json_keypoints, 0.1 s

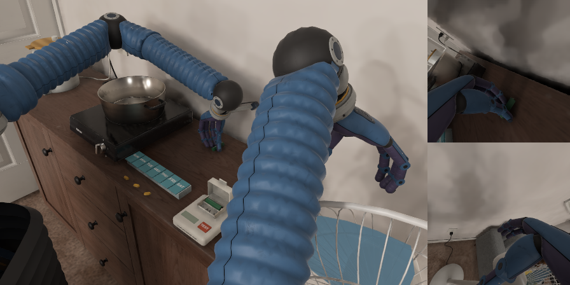R 826 -17 278, 0 0 -100, 100 0 0, 116, tips 15 -27 139, 23 111 142, 6 111 142, -11 112 137. L 638 474 16, 3 -7 -100, 47 -88 8, 19, tips 15 -25 144, 23 -60 142, 6 -59 142, -10 -59 137. Camera 592 -440 644, 3 83 -56, 100 -4 0
{"right": {"points": [826.3, -16.6, 398.4, 757.9, -16.8, 278.6, 894.1, -16.9, 278.2], "thumb": [15.0, -27.0, 138.7], "index": [23.0, 110.7, 142.2], "middle": [6.1, 111.0, 142.1], "ring": [-10.6, 111.5, 137.5]}, "left": {"points": [633.3, 482.8, 135.4, 646.8, 456.6, 17.4, 628.3, 491.1, 14.2], "thumb": [15.2, -25.0, 144.4], "index": [23.0, -59.8, 141.9], "middle": [5.9, -58.8, 142.0], "ring": [-10.4, -59.5, 137.5]}}

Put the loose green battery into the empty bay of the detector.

{"right": {"points": [826.1, -16.8, 398.5, 757.8, -16.9, 278.6, 894.0, -16.9, 278.4]}, "left": {"points": [633.3, 482.9, 135.3, 644.6, 460.5, 17.0, 630.4, 487.0, 14.5], "thumb": [15.2, -30.0, 143.4], "index": [23.0, -55.8, 141.9], "middle": [5.9, -53.8, 142.0], "ring": [-10.4, -54.5, 137.4]}}
